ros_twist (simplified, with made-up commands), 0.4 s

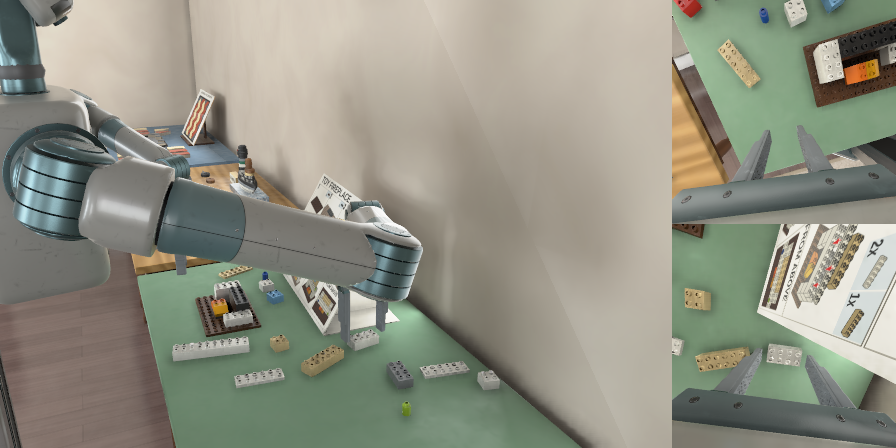R 621 -79 36, 0 -1 -100, 100 -1 0, 80. L 359 397 67, 0 0 -100, -30 -95 0, 47. Base. Camera 19 -996 675, 47 81 -34, 86 -50 0

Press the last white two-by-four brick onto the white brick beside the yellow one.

right_twist: {linear: {x: 0.000, y: -0.002, z: -0.016}, angular: {x: 0.00, y: 0.00, z: 0.00}}
right_gripper: {position: 0.080}
left_twist: {linear: {x: 0.000, y: 0.000, z: 0.000}, angular: {x: 0.00, y: 0.00, z: 0.00}}
left_gripper: {position: 0.047}
cmd_vel: {linear: {x: 0.000, y: 0.000}, angular: {z: 0.000}}
